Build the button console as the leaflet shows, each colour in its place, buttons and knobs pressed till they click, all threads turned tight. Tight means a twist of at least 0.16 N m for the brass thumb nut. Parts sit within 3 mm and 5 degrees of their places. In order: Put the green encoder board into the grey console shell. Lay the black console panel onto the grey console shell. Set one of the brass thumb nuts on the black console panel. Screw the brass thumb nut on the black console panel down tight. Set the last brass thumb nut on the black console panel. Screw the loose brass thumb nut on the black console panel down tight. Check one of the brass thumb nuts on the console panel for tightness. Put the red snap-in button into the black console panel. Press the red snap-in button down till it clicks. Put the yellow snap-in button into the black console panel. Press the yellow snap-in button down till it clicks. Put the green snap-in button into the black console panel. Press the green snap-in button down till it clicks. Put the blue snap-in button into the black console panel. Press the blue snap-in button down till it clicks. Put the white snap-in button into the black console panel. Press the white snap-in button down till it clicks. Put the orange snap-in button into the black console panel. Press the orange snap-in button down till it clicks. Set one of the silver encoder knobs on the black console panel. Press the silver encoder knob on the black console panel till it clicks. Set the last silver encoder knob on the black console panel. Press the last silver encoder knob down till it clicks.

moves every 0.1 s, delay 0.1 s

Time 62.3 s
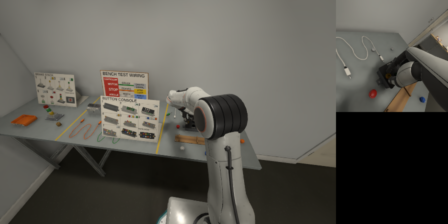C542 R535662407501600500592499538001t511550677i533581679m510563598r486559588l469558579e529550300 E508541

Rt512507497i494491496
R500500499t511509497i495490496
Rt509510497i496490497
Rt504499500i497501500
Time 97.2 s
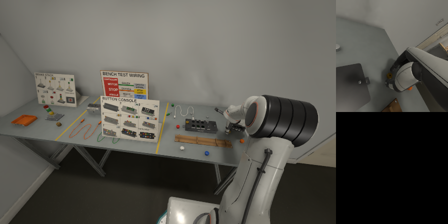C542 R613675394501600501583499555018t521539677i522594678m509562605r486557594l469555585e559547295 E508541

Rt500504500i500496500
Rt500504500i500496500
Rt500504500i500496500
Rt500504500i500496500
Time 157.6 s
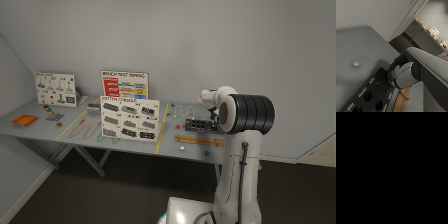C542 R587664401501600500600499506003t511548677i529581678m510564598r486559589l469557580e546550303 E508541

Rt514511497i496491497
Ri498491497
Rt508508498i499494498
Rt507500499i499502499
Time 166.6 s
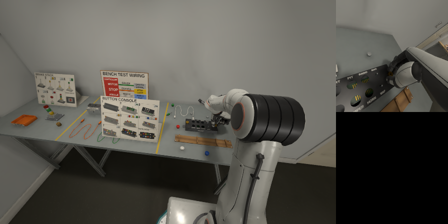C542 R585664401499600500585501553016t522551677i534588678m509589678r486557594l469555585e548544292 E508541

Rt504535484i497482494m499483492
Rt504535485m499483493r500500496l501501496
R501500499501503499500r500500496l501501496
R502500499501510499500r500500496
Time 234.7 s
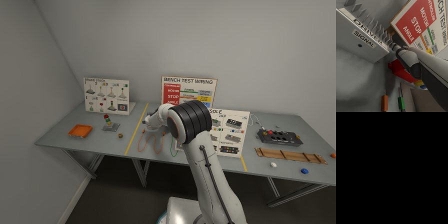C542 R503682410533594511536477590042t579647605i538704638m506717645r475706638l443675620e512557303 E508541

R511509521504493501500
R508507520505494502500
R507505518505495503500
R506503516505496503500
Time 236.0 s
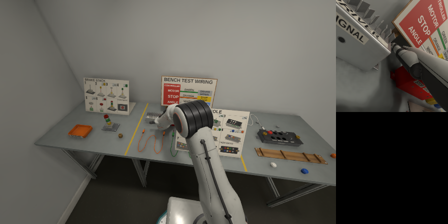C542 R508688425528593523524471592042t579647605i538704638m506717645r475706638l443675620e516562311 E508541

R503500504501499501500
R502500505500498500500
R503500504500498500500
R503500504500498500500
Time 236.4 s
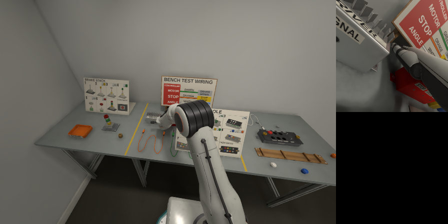C542 R509688427526594524522470593042t579647605i538704638m506717645r475706638l443675620e517563312 E508541

R502500503499498500500
R502500503499498499500
R503500502499498499500
R502500501498498499500
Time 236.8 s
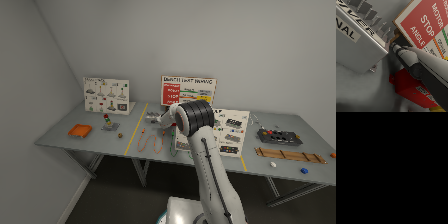C542 R510689429526594523519471594042t579647605i538704638m506717645r475706638l443675620e518563313 E508541

R502499500497498498500
R502499499
R502499499499499499500
hold
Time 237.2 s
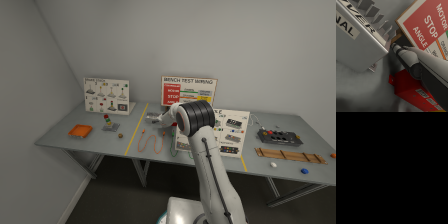C542 R511689429528594521516474595043t579647605i538704638m506718644r475706638l443675620e518564313 E508541

hold
Rm501499501
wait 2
R500500499m501499502
R500500498499501501500
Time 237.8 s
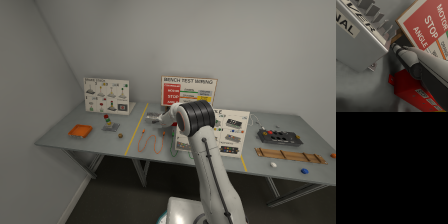C542 R511689429528594521515474595042t579647605i538704638m506718644r475706638l443675620e519564313 E508541

R501500496498501500500
R501498492497501500500
R500497488496501500500m500498502
R499495486496501501500
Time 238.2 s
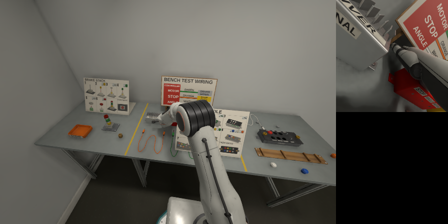C542 R510689427528594518516476596043t579647605i538704638m506720643r475706638l443675620e518563313 E508541

R497493484494502502500m501498503
R494490483492503503500m501497503
R491488484491503504500m500498502
R489486487490503504500
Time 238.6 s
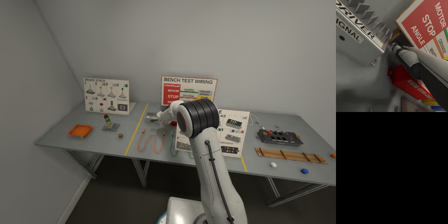C542 R508686420526596509520485597042t579647605i538704638m507717647r475706638l443675620e519559309 E508541

R488484489490504505500m499501498
R487484490490504505500m500501498
R487484491490504504500
R487484493490504504500
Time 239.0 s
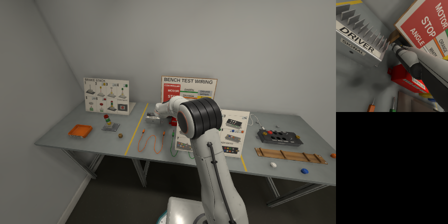C542 R502680414520598493526501596042t579647605i538704638m506717645r475706638l443675620e519557306 E508541

R486484494490504505500
R486484495489504505500
R486484495489504504500
R485484496490504504500
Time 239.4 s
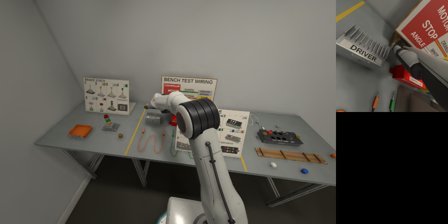C542 R496673411513596477532518593042t579647605i538704638m506717644r475706638l443675620e518558307 E508541

R485484497490505505500
R485486497490505504500
R485487497490505504500
R483487496491506504500
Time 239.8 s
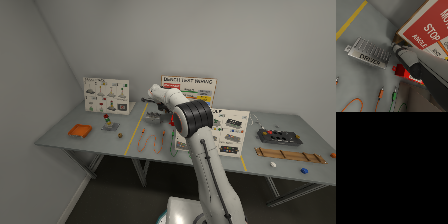C542 R488667409506592462537534587042t579647605i538704638m506717644r475706638l443675620e516562311 E508541

R483488496492507504500
R482490496493508504500
R482492496495509504500
R482494496497510503500
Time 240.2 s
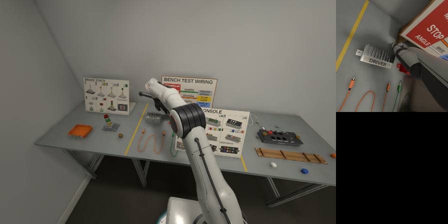C542 R480663407495587452544545578042t579647605i538704638m506717644r475706638l443675620e514569316 E508541

R482497496499511502500
R484499497500512501500
R488500498501510500500
R492501498502508500500
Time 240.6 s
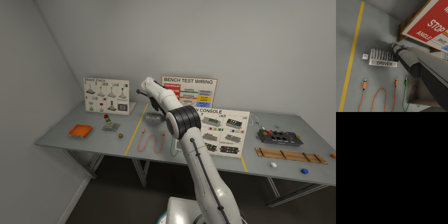C542 R471662406485587453556547568042t579647605i538704638m506717644r475706638l443675620e511573317 E508541

R496500499
hold
R501499499
hold
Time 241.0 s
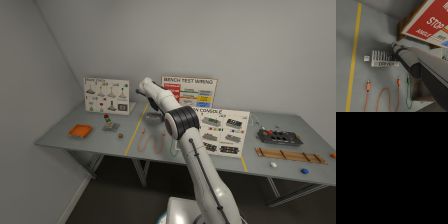C542 R469662406483587455560546566042t579647605i538704638m506717644r475706638l443675620e509573317 E508541

hold
R503498501502498497500
R506498503505496493500
R510500503508494490500
R514502501511494488500
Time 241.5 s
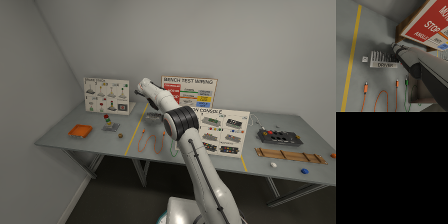C542 R471662407491591459560538571042t579647605i538704638m506717644r475706638l443675620e509573316 E508541

R516505498513494488500
R518506495514495489500
R521508493514496489500
R523510492515496490500
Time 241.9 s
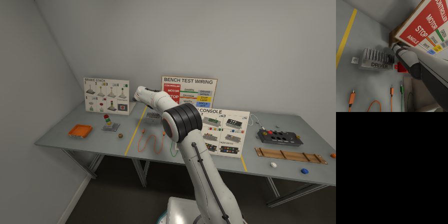C542 R480665408509597477558514580042t579647605i538704638m506717644r475706638l443675620e508564309 E508541

R523511491516496491500
R524511491516497491500
R523510493515497493500
R520509495514497494500
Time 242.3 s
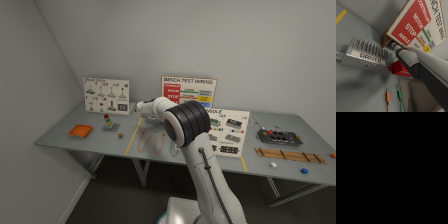C542 R491670406523597501553487584042t579647605i538704638m506717644r475706638l443675620e510556301 E508541

R516507496511498495500
R511505498507499497500
R507502499504499499500
hold
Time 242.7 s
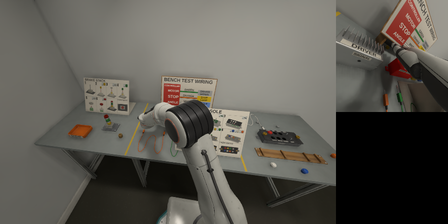C542 R497673406528595516549472582042t579647605i538704638m506717644r475706638l443675620e511554299 E508541

hold
hold
Rt501499500
hold
hold
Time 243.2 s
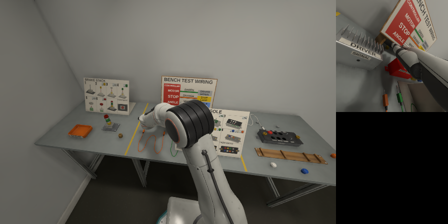C542 R497673406527595517549471582043t579647605i538704638m506717644r475706638l443675620e511554299 E508541

Rt501499500
Rt501499500
Rt501499500
Rt501499500
hold
Rt501499499
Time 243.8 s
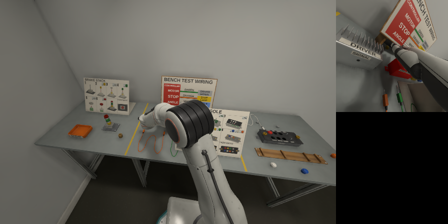C542 R497673406528595517549471582044t581645605i538704638m506717644r475706638l443675620e511554299 E508541

hold
Rt501499499
Rt501498500
Rt498503501
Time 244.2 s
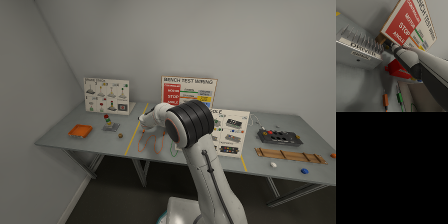C542 R497673406528595517549471582045t582644604i538704638m506717644r475706638l443675620e511554299 E508541

Rt497504501
hold
hold
hold
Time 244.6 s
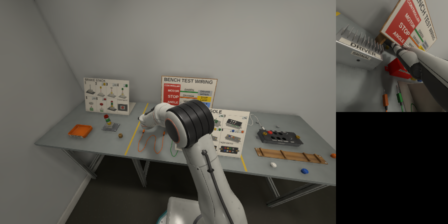C542 R497673406527595517549471582042t579647605i538704638m506717644r475706638l443675620e511554299 E508541

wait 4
R504504500499498500500
R507509502497496500500
R512513505496494500500
R515513506497491500500
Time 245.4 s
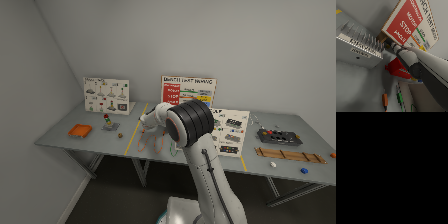C542 R498675407527595515547473584042t579648605i538704638m506717644r475706638l443675620e511554300 E508541

R516513508498490501500
R515512510500490502500
R513511514501491503500
R509510515502493504500
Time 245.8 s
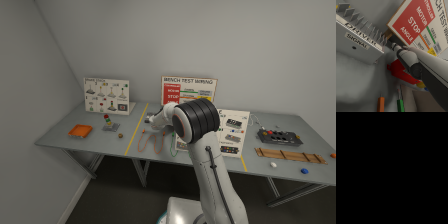C542 R504682411524596515534477591042t579648605i538704638m506717644r475706638l443675620e516555302 E508541

R505507516503495504500
R503506515504497504500
R501503512504498504500
R501502509503499503500
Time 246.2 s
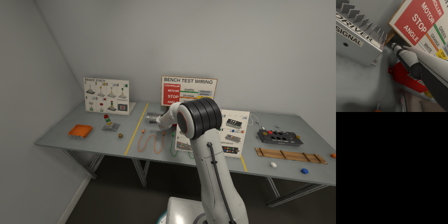C542 R506686419517596520527476593042t579648605i538704638m506717644r475706638l443675620e519557306 E508541

R501500505
hold
hold
hold
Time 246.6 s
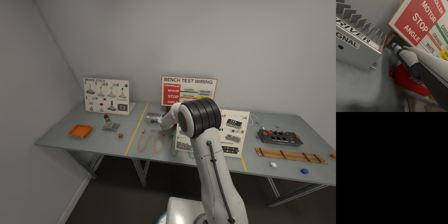C542 R506687421515596522527475593042t579648605i538704638m506717644r475706638l443675620e519558308 E508541

hold
R500499501501500501500
R500499502501500502500
R500499503
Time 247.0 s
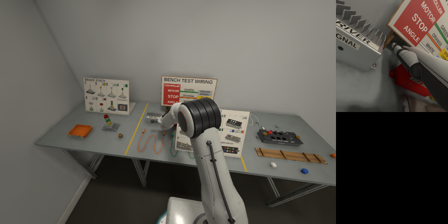C542 R506687422514596523527474593042t579648605i538704638m506717644r475706638l443675620e519558308 E508541

R499498504501500502500
R499499505501500502500
R500499504501500502500
R500499504
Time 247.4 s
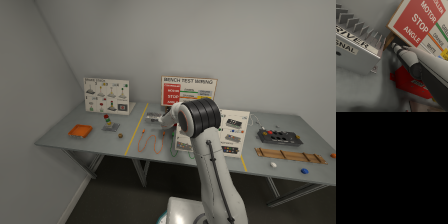C542 R505687424511597523528474592042t579648605i538704638m506717644r475706638l443675620e520559309 E508541

R500499504501500501500
R500500504501500501500
R500500504502500501500
R500500504
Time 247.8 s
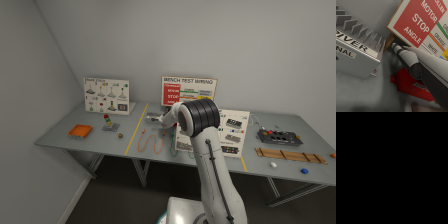C542 R505687426510596524528474592042t579648605i538704638m506717644r475706638l443675620e520560310 E508541

R500500504501499500500
R501499504
R501500504501499500500
R501500504
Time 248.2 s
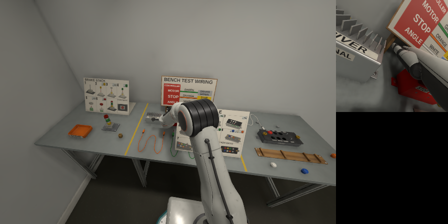C542 R505687429510596526528473592042t579648605i538704638m506717644r475706638l443675620e520561311 E508541

R502500504
R502500504500500499500
R502500504
R502500504
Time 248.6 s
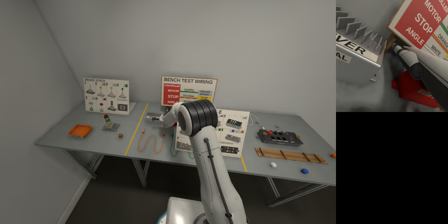C542 R505688431510596526527472592042t578648605i538704638m506717644r475706638l443675620e520562312 E508541

R502500504500499500500
R503500504499499499500
R503500504
R503500504499500500500
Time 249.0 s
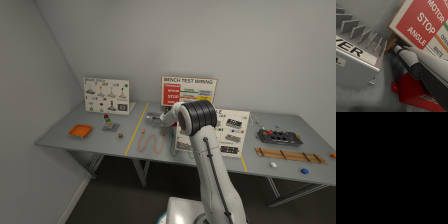C542 R506689433511596525526473593042t578648605i538704638m506717644r475706638l443675620e520564314 E508541

R502500504498500501500
R501500502497500502500
R500500500497500502500
R499498498497500501500
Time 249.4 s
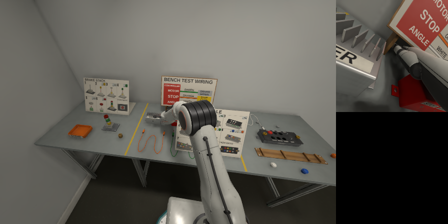C542 R506689435509597521526477594042t578648605i538704638m506717644r475706638l443675620e521565315 E508541

R499497497498501501500
R500498497499501501500
R501500498
R501500499
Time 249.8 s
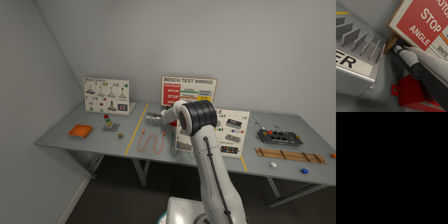C542 R506689434508598518527480594042t578648605i538704638m506717644r475706638l443675620e521564315 E508541

R501500499
hold
hold
hold
R500500499
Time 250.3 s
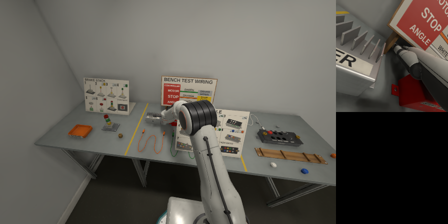C542 R506690434508598518527480594042t578648605i538704637m506717644r475706638l443675620e521565315 E508541

R500501499
R501501499
R501501499
hold
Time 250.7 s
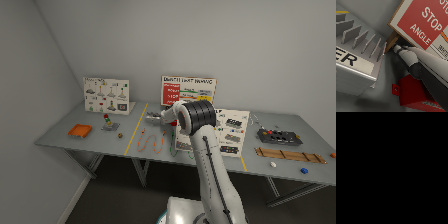C542 R506690434508598518527480594042t578648605i538704637m506717644r475706638l443675620e521565315 E508541

hold
Ri499499501
Ri499498501
hold
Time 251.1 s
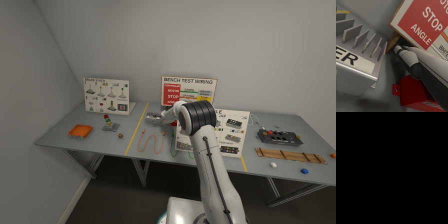C542 R506691434508598518527480594042t578648605i538704637m506717644r475706638l443675620e520565315 E508541

hold
Ri499497503
R501500498
hold
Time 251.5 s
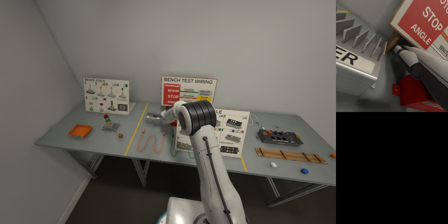C542 R506691434508598518527480594041t578648605i538703637m506717644r475706638l443675620e521565315 E508541

Ri499498503
hold
Ri499498503
Ri499499502
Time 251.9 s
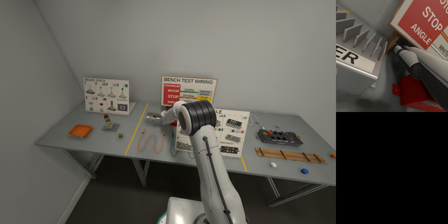C542 R506691434508598519527480594041t578648605i538702638m506717644r475706638l443675620e520565315 E508541

R501500499i499500501
Ri499500500
R501500498m500499502
R500498497498500501500
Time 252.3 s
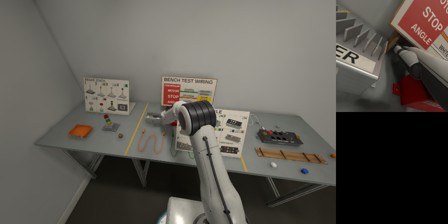C542 R506691434509598519527480594042t578648605i538704638m506718644r475706638l443675620e520565315 E508541

R500497496497501501500m500499502
R500498495497501501500
R500498494
R500499493498501500500
